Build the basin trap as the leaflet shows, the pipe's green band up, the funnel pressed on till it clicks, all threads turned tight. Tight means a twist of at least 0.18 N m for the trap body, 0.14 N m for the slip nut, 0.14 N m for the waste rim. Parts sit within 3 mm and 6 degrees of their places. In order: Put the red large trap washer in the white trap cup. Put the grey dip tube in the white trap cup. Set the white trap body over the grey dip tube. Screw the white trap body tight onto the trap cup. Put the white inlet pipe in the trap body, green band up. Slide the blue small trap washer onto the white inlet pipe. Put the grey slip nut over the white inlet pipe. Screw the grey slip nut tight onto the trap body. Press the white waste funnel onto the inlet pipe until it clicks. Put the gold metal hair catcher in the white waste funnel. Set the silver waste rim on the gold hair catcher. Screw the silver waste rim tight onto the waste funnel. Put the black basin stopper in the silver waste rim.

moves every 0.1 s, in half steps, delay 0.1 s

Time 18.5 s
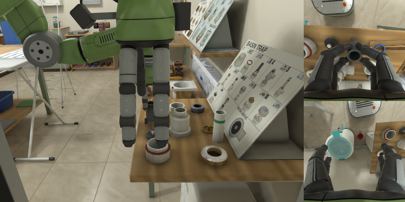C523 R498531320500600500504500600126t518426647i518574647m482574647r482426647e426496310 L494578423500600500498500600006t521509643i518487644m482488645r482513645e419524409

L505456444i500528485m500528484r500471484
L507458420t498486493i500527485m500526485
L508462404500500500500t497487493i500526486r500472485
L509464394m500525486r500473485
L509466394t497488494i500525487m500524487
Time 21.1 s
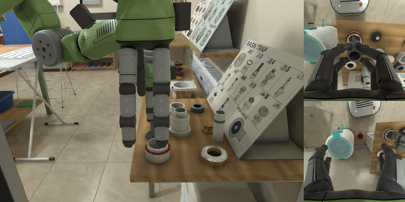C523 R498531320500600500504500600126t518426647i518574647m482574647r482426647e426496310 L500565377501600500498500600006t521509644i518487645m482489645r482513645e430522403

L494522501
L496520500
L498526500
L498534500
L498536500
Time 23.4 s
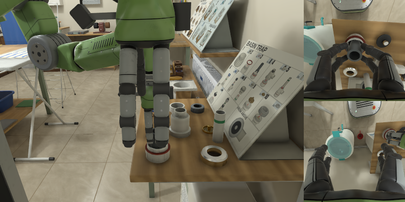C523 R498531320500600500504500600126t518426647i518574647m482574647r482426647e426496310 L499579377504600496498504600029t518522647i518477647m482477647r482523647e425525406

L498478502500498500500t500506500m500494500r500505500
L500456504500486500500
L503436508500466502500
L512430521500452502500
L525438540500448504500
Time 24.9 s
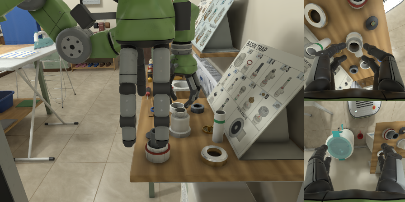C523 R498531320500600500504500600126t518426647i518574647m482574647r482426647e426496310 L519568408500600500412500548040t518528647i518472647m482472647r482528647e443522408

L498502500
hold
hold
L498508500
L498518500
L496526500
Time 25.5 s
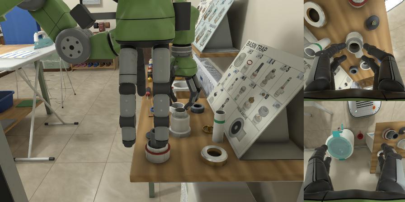C523 R498531320500600500504500600126t518426647i518574647m482574647r482426647e426496310 L519569408500600500412500548040t518528647i518472647m482472647r482528647e443522408

L498528500t500496500i500504500m500504500r500497500
L498524500t500491500i500510500m500510500r500491500
L498516500i500506499m500507499r500494499
L498508500t500490497i500515495m500515495r500486496
Lt500479491i500530486m500530486r500470487
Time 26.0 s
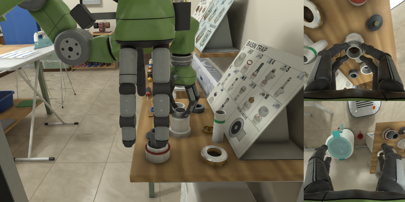C523 R498531320500600500504500600126t518426647i518574647m482574647r482426647e426496310 L519576408500600500412500548026t518521647i518479647m482479647r482521647e442523408

Lt500477489i500533484m500533484r500467484
Lt500478490
Lr500468484
Lt499477489i500531484m500531484r500467483
Li500532483m500532483r500467482
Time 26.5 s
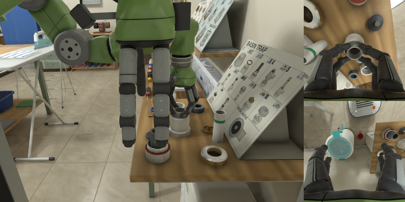C523 R498531320500600500504500600126t518426647i518574647m482574647r482426647e426496310 L518576408500600500412500548017t519517645i518484645m482484645r482517645e442523408

Lt499477488i500533482m500533482r500466482
Lt499476488i500534481r500466481
Lm500534481r500465480
L498496500t499475487i500536479m500535480r500464479
L498484500500498500500i500537479m500536479r500463478
L496470498500496500500t499474486i500537478m500537479r500462478
L489454489498488500500t499473486i500538478m500537478r500462477
L480438476496478500500t499472484i500540475m500539475r500460474
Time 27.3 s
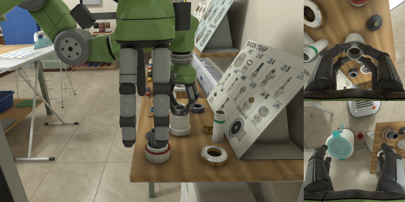C523 R498531320500600500504500600126t518426647i518574647m482574647r482426647e426496310 L518573408500600500412500547016t519516645i518484645m482484645r482516645e442523408

L465434459494470501500t499471484i500541474m500540475r500459474
L455436444492466501500
L447440437492466503500
L447444435494466503500
L451450440494468503500
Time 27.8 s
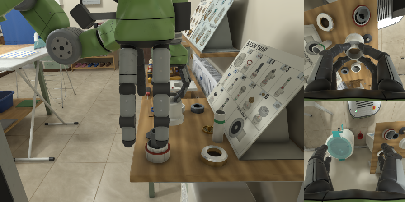C523 R497531320500600500504500600126t518426647i518574647m482574647r482426647e426496310 L510557397501600495403502522016t519516645i518484645m482484645r482516645e437522406

L456458448494472503500
L465476459494478503500
L474496470496484504500e484492501
L485514483498490502500e486500501
L493520493
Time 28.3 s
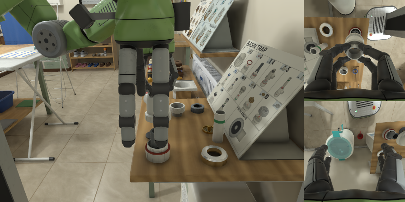C523 R497531320500600500504500600126t518426647i518574647m482574647r482426647e426496310 L500549384501600491400501499016t519516645i518484645m482484645r482516645e430516405

L496514498
L498504500498500500500
L498498500
hold
hold
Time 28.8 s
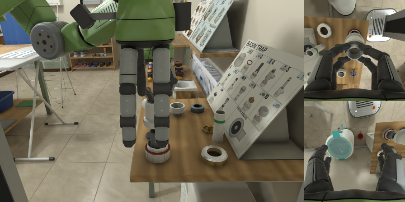C523 R498531320500600500504500600126t518426647i518574647m482574647r482426647e426496310 L499552383501599490400500497016t519516645i518484645m482484645r482516645e429518406

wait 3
Li501541474m501540474r501459473
Lt498472484i501541474m501540474r501459473
Li501541474m501540475r501459473
Li501541474m501540475r501459473
L498500498i501541474m501540474r501459473
L497508490i501541474m501540474r501459473
L497518484i501541474m501540474r501459473e498504498
L497528484500500498500i501541474m501540475r501459473e492506499
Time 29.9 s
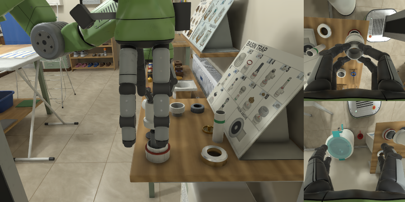C523 R498531320500600500504500600126t518426647i518574647m482574647r482426647e426496310 L499553382501599490400500497016t519516645i518484645m482484645r482516645e429518405

L497538490i502541474m502540475r501459473
L496542496i502541474m502540475r502459473
L498538500i502541474m502540475r502459473
L498528500i502541474m502540475r502459473
L496518500i502541474m502540474r502459473
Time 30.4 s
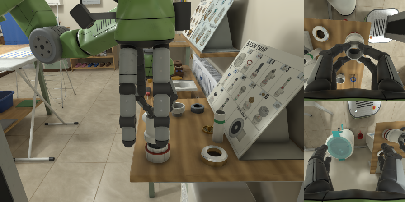C523 R498531320500600500504500600126t518426647i518574647m482574647r482426647e426496310 L500563380501600490400501497016t519516645i518484645m482484645r482516645e427521405

L498508496i502541474m502540474r502459473
L497504490502500500500i502541474m502540475r502459473
L497502488506500499500i502541474m502540475r502459473
L499504490510500499500i502541474m502540475r502459473
L499506490512500499500i502541474m502540475r502459473
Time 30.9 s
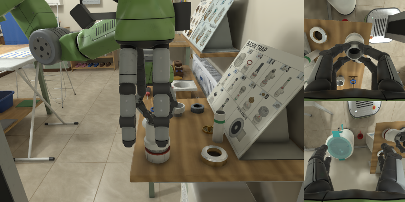C523 R498531320500600500504500600126t518426647i518574647m482574647r482426647e426496310 L499566378501600492400501497016t519516645i518484645m482484645r482516645e427522405

L499508492512500499500i502541474m502540475r502459473
L497504494508500501500i502541474m502540475r502459473
Li502541474m502540475r502459473
L498500502500500500500t499472485i502541474m502540475r502459473
Li502541474m502540475r502459473
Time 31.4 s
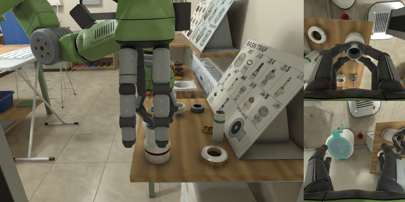C523 R498531319500600500504500600126t518426647i518574647m482574647r482426647e426496310 L500567376501600500400501497016t519516645i518484645m482484645r482516645e429521404

L498502502500502500500i502541474m502540475r502459473
L498506500500516500500i502541474m502540475r502459473
L498510502500536500500i502541474m502540475r502459473
L496510502500570500500i502541474m502540475r502459473
L496510502500600500500i502541474m502540475r502459473
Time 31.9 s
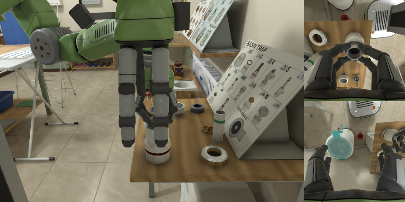C523 R497531320500600500504500600126t518426647i518574647m482574647r482426647e426496310 L500567376501600500400501510016t519516645i518484645m482484645r482516645e429521404

L496510502500614500500i502541474m502540475r502459473
L496510502502618502500i502541474m502540475r502459473
L496510502502620500500i502541474m502540475r502459473
L496510502502620500500i502541474m502540475r502459473
L496510502502618500500t498473485i502541474m502540475r502459473
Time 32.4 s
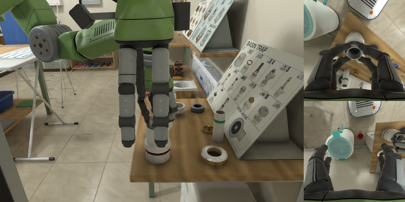C523 R497531320500600500504500600126t518426647i518574647m482574647r482426647e426496310 L500567376501600499454501589016t519516645i518484645m482484645r482516645e428519404

L496510502502618502500i502541474m502540475r502459473
L496510502500618502500i502541474m502540475r502459473
L496510502500618500500i502541474m502540475r502459473
L496510502502620500500i502541474m502540475r502459473
L496510502502620500500i503541474m503540475r502459473
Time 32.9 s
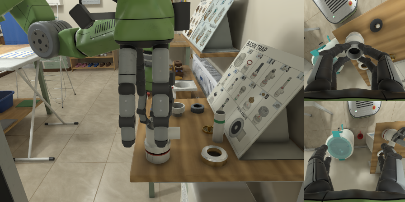C523 R497531320500600500504500600126t518426647i518574647m482574647r482426647e426496310 L500567376500600499555501583016t519516645i518484645m482484645r482516645e428517404

L496510504502618500500i503541474m503540475r502459473
L496510504500618500500i503541474m503540475r503459473
L496510504500618500500i503541474m503540475r503459473e496484502
L496510504502620500500i503541474m503540475r503459473
L496512502502620500500i503541474m503540475r503459473
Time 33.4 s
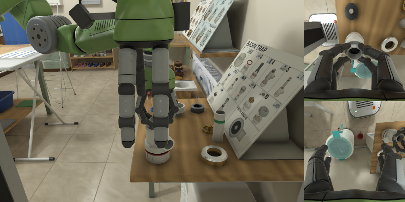C523 R497531319500600500504500600126t518426647i518574647m482574647r482426647e426496310 L500568376499600499600501502016t519516645i518484645m482484645r482516645e429513404

L498512504500618500500i503541474m503540475r503459473
L498510504500618500500i503541474m503540475r503459473
L498512502500620500500i503541474m503540475r503459473
L498512502500620500500i503541474m503540475r503459473
L498512502500618500500i503541474m503540475r503459473
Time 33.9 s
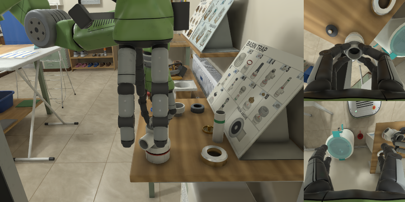C523 R497531319500600500504500600126t518426647i518574647m482574647r482426647e426496310 L500568376500600501539501408016t519516645i518484645m482484645r482516645e428509404

L498512502500618500500i503541474m503540475r503459473
L498510502500614500500i503541474m503540475r503459473
L498508502500592500500i503541474m503540475r503459473
L498506502500564500500t499479490i502533483m502532483r502467482
L498504502500534500500t499493497i501512496m501512496r501488496
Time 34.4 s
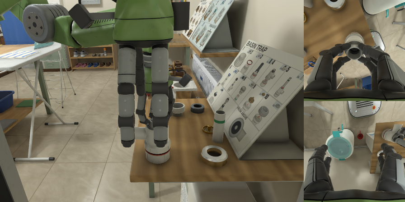C523 R497531320500600500504500600126t518426647i518574647m482574647r482426647e426496310 L500568376500600501445501417016t519516645i518484645m482484645r482516645e428506404

L498502502t500501500i500500501m500500501r500500501
Lt500501500i500499500m500499500r500501500
L498502502t500501500i500499500m500499500r500501500
Lt500501499i500498499m500498499r500501499
L498500500500492500500t500505500i500495500m500495500r500504500
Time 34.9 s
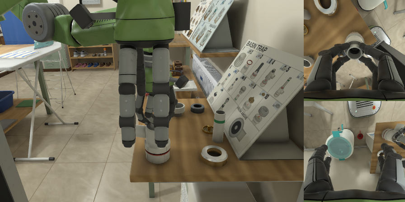C523 R497531320500600500504500600126t518426647i518574647m482574647r482426647e426496310 L500568377501600501433501426021t519519645i518482646m482482646r482519646e428506404

L498500500500454500500t499507501i500493501m500493501r500506501
L498500500500414500500i500492501m500493501r500507501
L498500502500392500500i500496501m500496501r500504501
L498498502500388500500m500499500
L498498502500388500500
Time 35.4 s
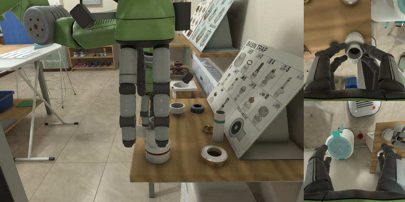C523 R498531320500600500504500600126t518426647i518574647m482574647r482426647e426496310 L500568377500600501489501401036t518526646i518473646m482474646r482526646e428508404

L498500502500388500500i500501500
L498500500500386498500
L496500500500386500500
L496498500500388500500
L498498500500388500500
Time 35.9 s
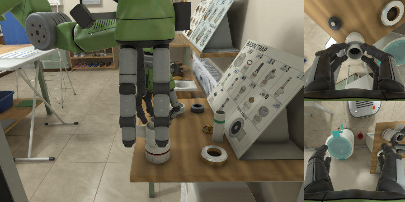C523 R498531320500600500504500600126t518426647i518574647m482574647r482426647e426496310 L499568377499600500573501432036t518526646i518474647m482474646r482526647e428511404

L498500500500388500500
L498500500500388500500
L496500500500388500500
L498498500500388500500
L498500500500388500500
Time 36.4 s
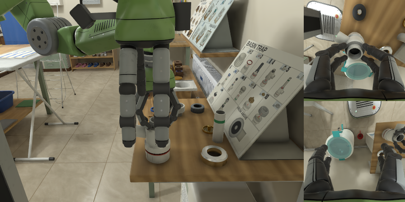C523 R498531320500600500504500600126t518426647i518574647m482574647r482426647e426496310 L499568377500600500593500537036t518526646i518474647m482474646r482526647e428515404

L498500500500388500500
L496498500500388500500
L498498500500388500500
L498500500500388500500
L498500500500388500500
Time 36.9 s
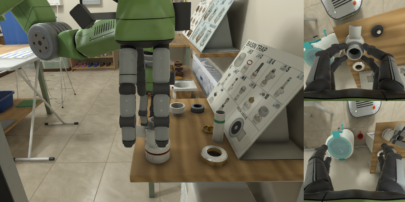C523 R498531320500600500504500600126t518426647i518574647m482574647r482426647e426496310 L499568377500600500517500599036t518526646i518474647m482474646r482526647e428518404

L498498500500388500500
L498498500500388500500
L498500500498388500500
L500500502500388498500
L500498502500386498500
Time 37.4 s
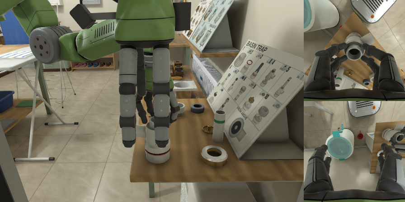C523 R498531320500600500504500600126t518426647i518574647m482574647r482426647e426496310 L499568376501600500424501565036t518526646i518474647m482474646r482526647e429520404

L498498500500388500500t500498500i500503500m500502500r500497500
L498500500498388500500t500493500i500508500m500508500r500492500
L498500500500396500500t500497500i500502500m500502500r500498500
L498500502500432500500t500492498i500513496m500513497r500487496
Lt500480492i500529487m500529487r500471487
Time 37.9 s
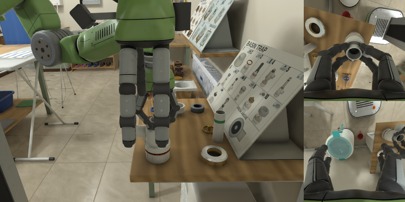C523 R498531320500600500504500600126t518426647i518574647m482574647r482426647e426496310 L499568376500600501404501474026t518521646i518479646m482479646r482521647e429522404

Lt500471485i500541476m500541476r500459476
Lt500471484i500540475m500540475r500459474
hold
L498500500
Lt499474486
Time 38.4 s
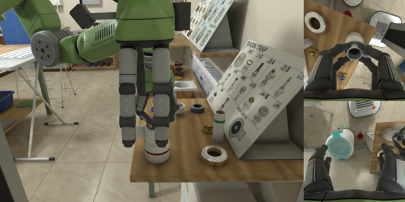C523 R497531320500600500504500600126t518426647i518574647m482574647r482426647e426496310 L499568377501600501405501469016t519516644i518484645m482484645r482517645e429523404

hold
hold
L498502500500516500500
L498506500500536500500
L498508500500568500500
L496508500500596500500
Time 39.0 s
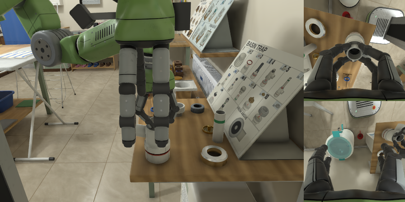C523 R497531320500600500504500600126t518426647i518574647m482574647r482426647e426496310 L500568376501600501401501487016t519516644i518484645m482484645r482517645e429522404

L496508502500612500500
L496508502500616502500
L496508502502616502500
L496508502502614500500
L496508502500614500500
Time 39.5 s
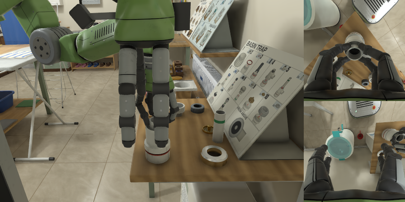C523 R497531320500600500504500600126t518426647i518574647m482574647r482426647e426496310 L500568376501600500436501577016t519516644i518484645m482484645r482517645e429521404

L496508502500614502500
L496508502502616502500
L496508502502616500500
L496508502502614500500
L496508504502614500500
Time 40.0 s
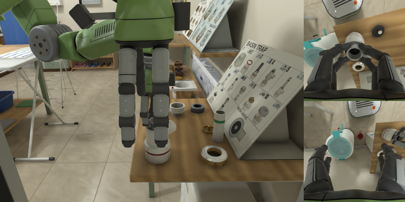C523 R497531320500600500504500600126t518426647i518574647m482574647r482426647e426496310 L499569376501600499535501594016t519516644i518484645m482485645r482517645e428519404

L496508504502614500500
L498508504502616500500
L498508504502616500500
L498508504500616500500
L498508504500614500500t498474486i501540475m501538476r501460475
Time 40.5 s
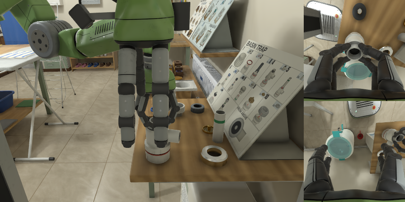C523 R497531319500600500504500600126t518426647i518574647m482574647r482426647e426496310 L499569376500600500598501518016t519516644i518484645m482485645r482517645e429517404

L498508502502614500500
L498508502502616500500
L498508502500616500500i501540475m501538476r501460475
L498508502500616500500i501540475m501538476r501460475
L498508502500616500500i501540475m501538476r501460475
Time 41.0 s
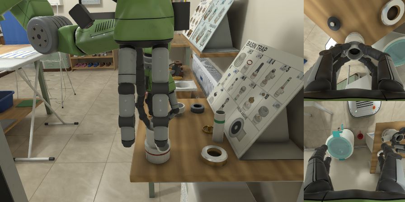C523 R497531320500600500504500600126t518426647i518574647m482574647r482426647e426496310 L500569376499600500565501424016t519516644i518484645m482484645r482517645e429514404

L498508502500616500500i501540475m501538476r501460475
L496508502500616500500i501540475m501538476r501460475
L496508502500614500500i501540475m501538476r501460475
L496508502500610500500i501540475m501538476r501460475
L496506502500590500500i501540475m501538476r501460475
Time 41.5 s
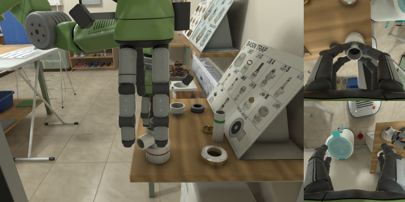C523 R497531320500600500504500600126t518426647i518574647m482574647r482426647e426496310 L500569377500600501467501405016t519516644i518484645m482484645r482517645e428511404

L496504500500562500500t499480490i501532483m501530484r501468483
L496500500500532500500t500493497i500512496m500511496r500488496
L496498502500512500500t500501500i500500501m500500501r500500501
L498498502t500501500i500499500m500499500r500501500
L498498502t500501500i500499500m500499500r500501500
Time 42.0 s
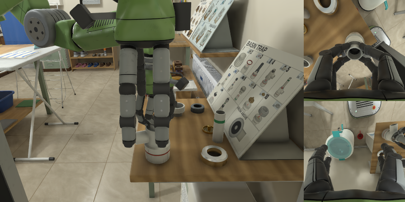C523 R498531320500600500504500600126t518426647i518574647m482574647r482426647e426496310 L500569376501600501434501425020t519518645i518482646m482483646r482519646e428509404

Lt500501499i500498499m500499499r500501499
L498498502500492500500t500503499i500497499m500497499r500503499
L498498502500456500500t499503500i500497499
L498498500500416500500m500497500
L498500500500396500500t500499500i500499500m500499500
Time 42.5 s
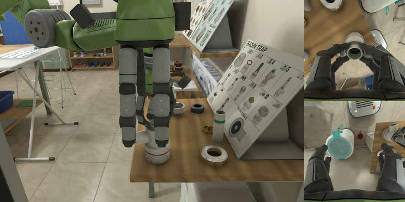C523 R498531320500600500504500600126t518426647i518574647m482574647r482426647e426496310 L499568377500600501444501417026t519521644i518479645m482480645r482521645e428510404

L498500500500392498500
L498498502500392498500t500501501i500498501m500498501r500501501
L498498502500392500500t500503501i500497501m500497501r500502501
L498500502498392500500r500502501
L498500500500392500500t500502501i500498501m500498501r500502501
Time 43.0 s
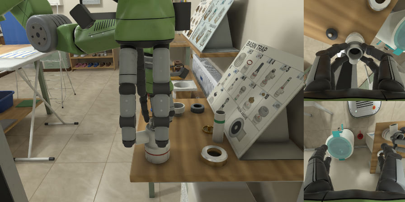C523 R498531320500600500504500600126t518426647i518574647m482574647r482426647e426496310 L499568377499600501537501407030t519523645i518477645m482477645r482523645e428513404

L496500500500392500500t500502501i500498501m500498501
L498498500500392500500
L498500500500390500500r500501500
L498498500500392500500t499498500i500502500m500502500r500498500
L496498500500392500500t499492500i500508500m500508500r500492500
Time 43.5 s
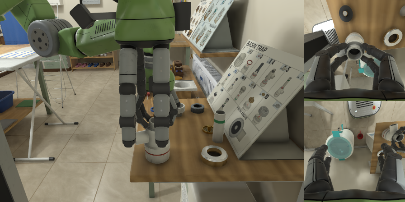C523 R498531320500600500504500600126t518426647i518574647m482574647r482426647e426496310 L499568377499600500600501491034t519525646i518475646m482475646r482525646e428516404

L496500500500400500500t500498500i500504499m500504499r500496499
L498500500500436500500t500488496i500519493m500519493r500481493
L498500500500476500500t500477489i500533483m500533483r500467483
Lt500474487i500536480m500536480r500464480
Li500534481m500533481
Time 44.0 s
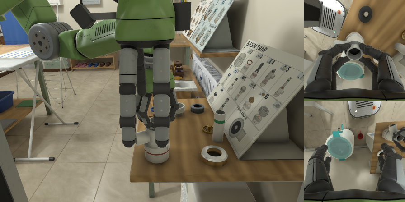C523 R498531320500600500504500600126t518426647i518574647m482574647r482426647e426496310 L499569377499600499588501547018t519517645i518484644m482484644r482517644e428518404

L498500500i500534481m500533481r500465480
Lt499476488i500535480m500534481
Li500536479m500535480r500464479
Lt499475487i500537478m500536479r500463478
Lm500536478r500462477
L498498502t499474486i500538477m500537477
L498500502t499473486i500539476r500461476
L496510502500510500500
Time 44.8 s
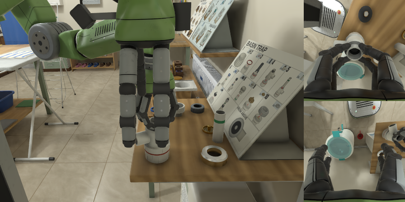C523 R498531320500600500504500600126t518426647i518574647m482574647r482426647e426496310 L499569377499600499589501546017t519517644i518484644m482485644r482516644e428518404

L494522501500522500500
L492532503500532500500
L490542505500540500500
L490542505502560502500
L490542505502582504500
